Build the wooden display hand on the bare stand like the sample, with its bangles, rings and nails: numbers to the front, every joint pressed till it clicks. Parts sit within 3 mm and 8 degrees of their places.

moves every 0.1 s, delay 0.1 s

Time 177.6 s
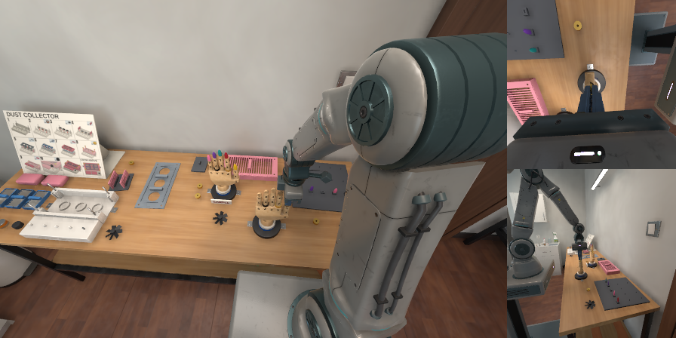C549 R528651344500600501493501400002e534525287

R500499500500500500516
hold
hold
hold
R500495500
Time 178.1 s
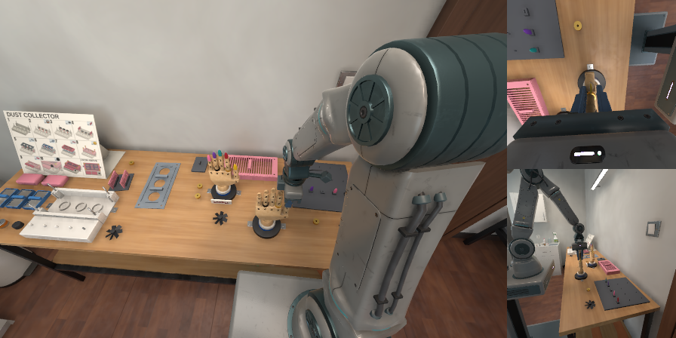C549 R528651344500600501493501400018e534525287

R500487500
R507482504
R520484512
R531494520
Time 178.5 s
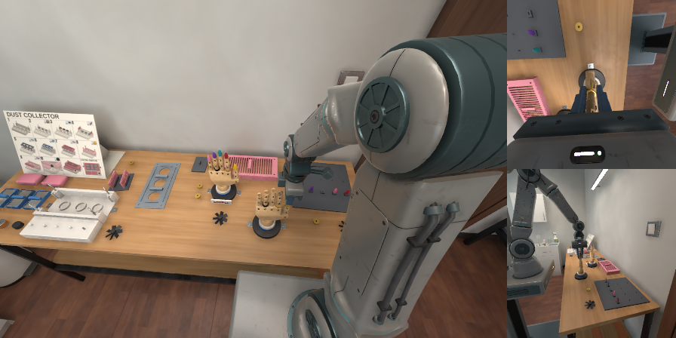C549 R529646345500600501493501400018e535524284

R537507524
R539517525500501500500
R540522525
R539523525500501499500
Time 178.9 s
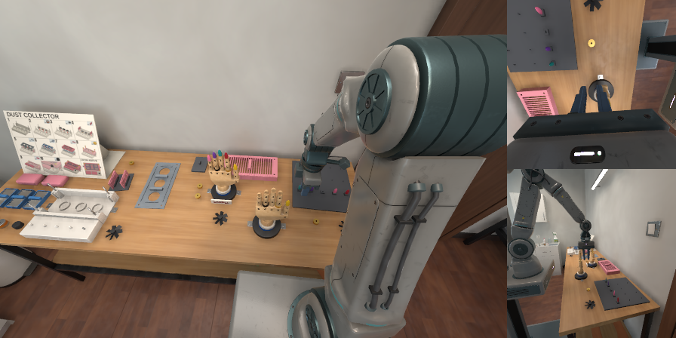C549 R544648354499600500492500400018e538527292

R538523525500501499500
R539523525
R539523524501501500500
R539522524
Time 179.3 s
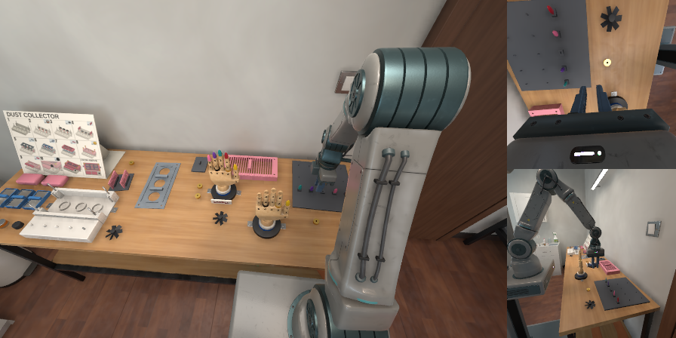C549 R561658365500600500491500400018e544535308

R539522524500501500500
R538524524500501500500
R537526524500501500500
R532527521
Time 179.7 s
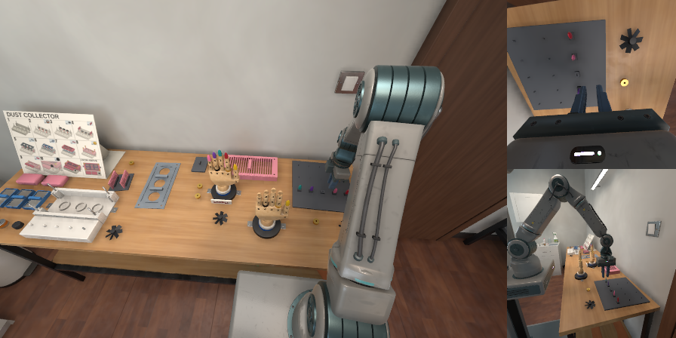C549 R578669376499600500490500401018e553545321

R525526516501501499500
R516523510
R509518505501501500500
R503512503
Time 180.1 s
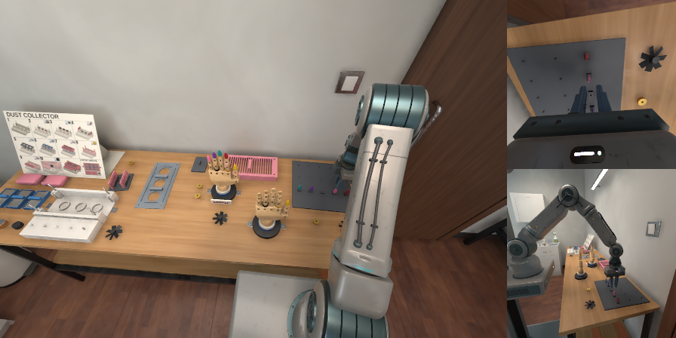C549 R589680383500600500488500401018e561556330

R501505501
hold
hold
hold
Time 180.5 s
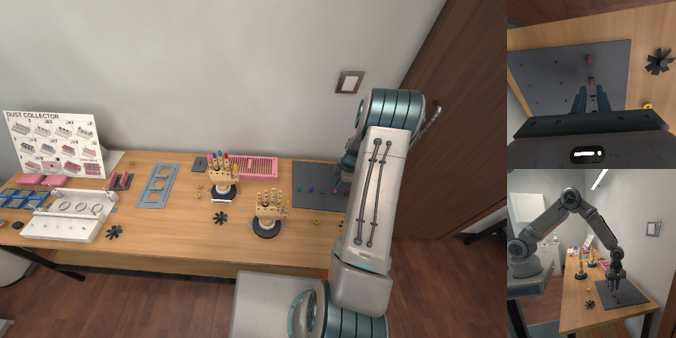C549 R590683384499600501488501401018e562559332

hold
R500506500
R500513500e505508504
R500514500e505508505
R500510500e503506504
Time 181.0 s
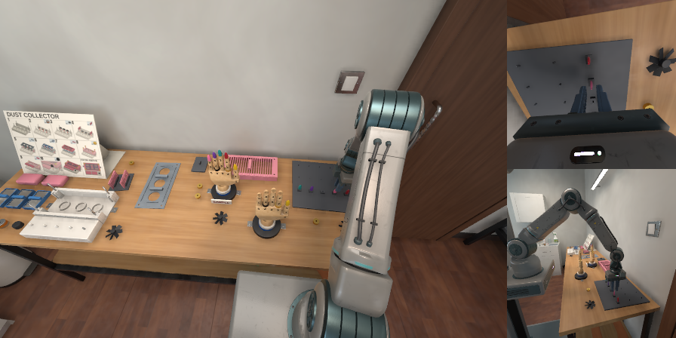C549 R590685384500600501488501401018e563560333

R499506500e501504503
R500505499e501503502
Re501502501
hold
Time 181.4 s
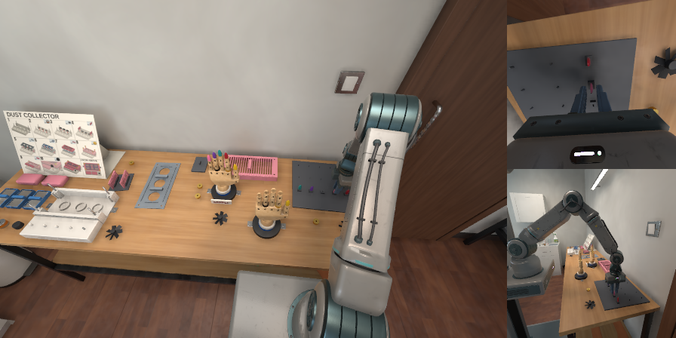C549 R590689384499600501488501401018e564562334

hold
hold
R500500500500500500482
hold
hold
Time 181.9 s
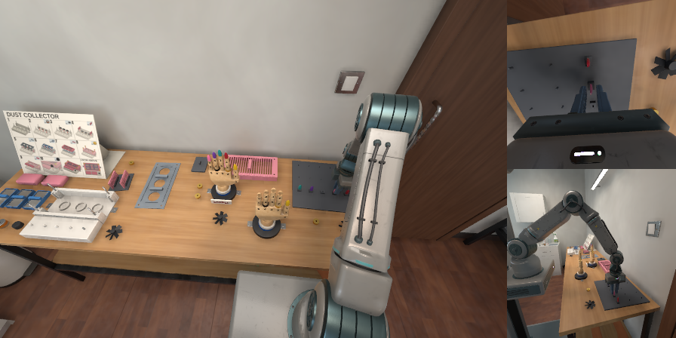C549 R590689383499600501488501401018e564562334

hold
R500499500
R500496500
R500492500
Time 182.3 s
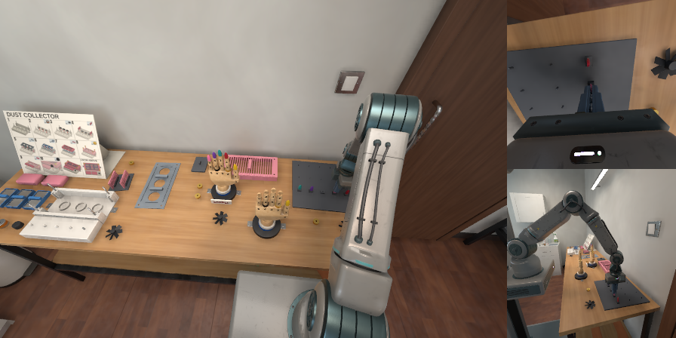C549 R590689383499600501488501401002e564562334

R500490500
R500490500
R500493500
hold
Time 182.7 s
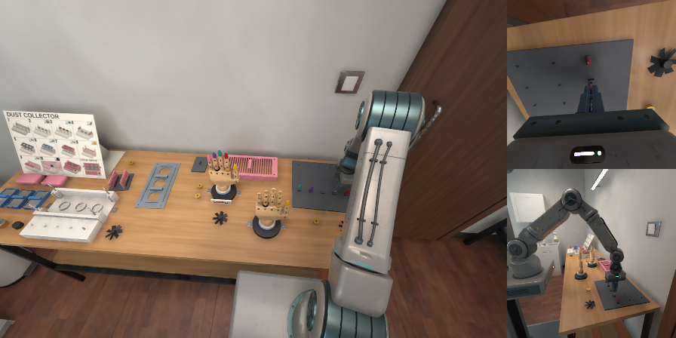C549 R590685384500600501488501401002e563560332

hold
hold
hold
R497491500
R492482500
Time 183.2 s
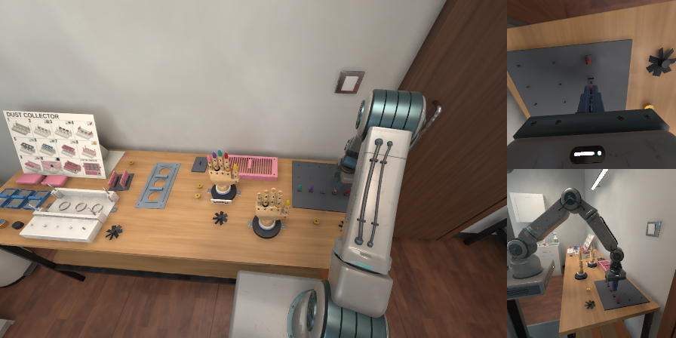C549 R590685384499600501488501401002e563559332

R482473499
R471468498
R462467498
R457469497499499500500
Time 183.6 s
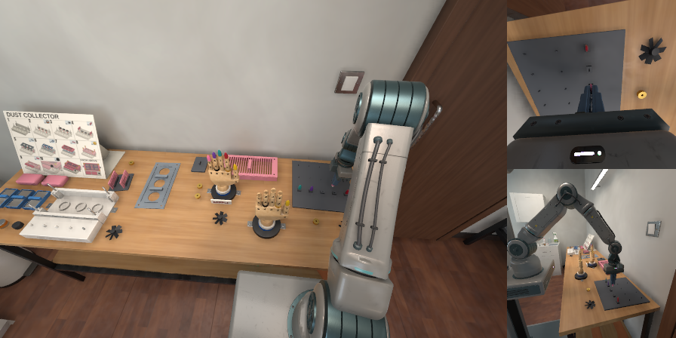C549 R583674383500600501488501401002e557552327

R455471497
R454472497
R453473495
R454473492500499500500
